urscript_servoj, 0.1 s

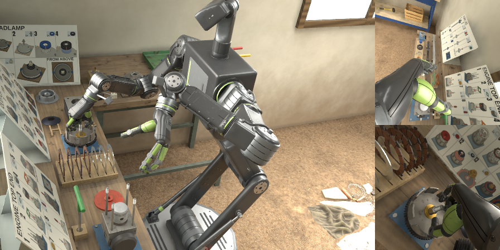R joints 19 28 -16 109 28 -81 10, 493 -215 75, -2 -1 -100, 97 26 -2, 25, tips 16 18 107, 17 74 107, 6 44 67, -10 42 60, -21 40 54. L joints 121 69 -94 121 -118 108 -15, 475 389 430, 79 -3 -61, 19 -94 29, 96, tips 15 12 123, 21 -106 124, 4 -106 125, -13 -107 122, -28 -104 102. Torso joints 440. Base. Camera 808 1262 1186, -40 -72 -57, -91 40 14
servoj([0.3316, 0.4830, -0.2872, 1.8997, 0.4964, -1.4177, 0.1697]) # right
rq_move(188) # right
set_thumb([0.016, 0.018, 0.107]) # right
set_index([0.017, 0.074, 0.107]) # right
set_middle([0.006, 0.044, 0.067]) # right
set_ring([-0.010, 0.042, 0.060]) # right
set_little([-0.021, 0.040, 0.054]) # right
servoj([2.1118, 1.2115, -1.6401, 2.1192, -2.0621, 1.8867, -0.2616]) # left
rq_move(0) # left
set_thumb([0.015, 0.012, 0.123]) # left
set_index([0.021, -0.106, 0.124]) # left
set_middle([0.004, -0.106, 0.125]) # left
set_ring([-0.013, -0.107, 0.122]) # left
set_little([-0.028, -0.104, 0.102]) # left
set_torso([0.440])
set_base([0.000, 0.000, 0.0000])

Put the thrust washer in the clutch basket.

rq_move(173) # right
set_thumb([0.015, 0.016, 0.107]) # right
set_index([0.016, 0.079, 0.107]) # right
set_middle([0.006, 0.044, 0.072]) # right
set_ring([-0.010, 0.040, 0.062]) # right
set_little([-0.021, 0.040, 0.057]) # right
